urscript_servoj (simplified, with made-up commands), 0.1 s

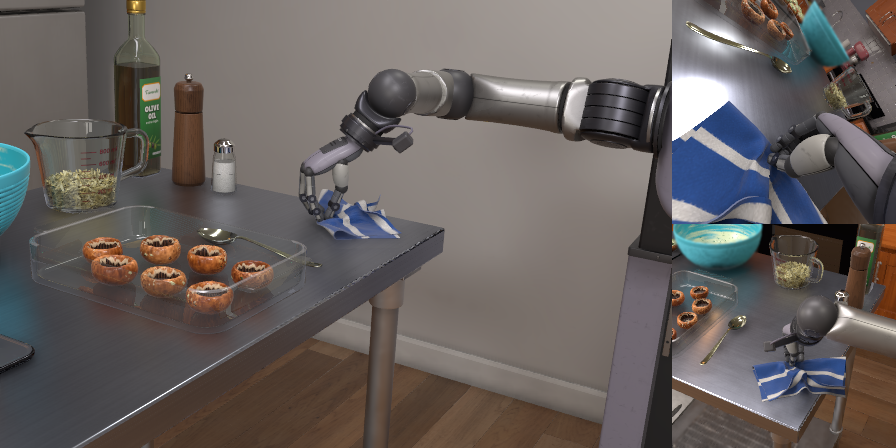R joints 110 94 78 105 -121 -79 61, 443 -475 943, 0 0 -100, 66 -75 -1, 0, tips 13 31 104, 18 44 105, 3 42 105, -11 38 102. Torso joints 711. Camera 1538 162 1328, -83 -47 -30, -50 86 5
servoj([1.9195, 1.6366, 1.3530, 1.8341, -2.1152, -1.3787, 1.0611])
rq_move(255)
set_thumb([0.013, 0.031, 0.104])
set_index([0.018, 0.044, 0.105])
set_middle([0.003, 0.042, 0.105])
set_ring([-0.011, 0.038, 0.102])
set_torso([0.711])

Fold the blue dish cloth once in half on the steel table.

servoj([1.9078, 1.5392, 1.3319, 1.7363, -2.1074, -1.3425, 1.0819])
set_thumb([0.013, 0.032, 0.104])
set_index([0.018, 0.045, 0.105])
set_middle([0.003, 0.043, 0.105])
